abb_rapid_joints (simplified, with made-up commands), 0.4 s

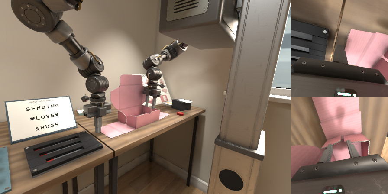R joints 66 19 -109 103 -68 -33 82, 398 -134 76, 9 0 -100, -100 0 -9, 46. L joints 69 29 -125 99 -47 -25 -24, 389 243 25, 0 0 -100, 0 -100 0, 0. Torso joints 916. Base. Camera -147 540 299, 65 -74 -19, -75 -66 5
T_ROB_R: MoveAbsJ [66.0,18.9,-109.2,102.9,-67.6,-33.0,82.2], v10, fine, tool0;
T_ROB_R: g_MoveTo 45.8;
T_ROB_L: MoveAbsJ [68.9,29.4,-124.9,98.7,-47.0,-24.5,-24.5], v10, fine, tool0;
T_ROB_L: g_MoveTo 0.0;
Set_torso [915.7];
Set_base [0.0,0.0,0.0];

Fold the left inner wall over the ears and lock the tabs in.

T_ROB_R: MoveAbsJ [65.2,19.0,-109.5,101.5,-66.4,-32.6,80.5], v20, fine, tool0;
T_ROB_R: g_MoveTo 48.9;
T_ROB_L: MoveAbsJ [67.1,28.6,-124.8,97.2,-46.1,-25.2,-24.1], v40, fine, tool0;
Set_torso [914.9];
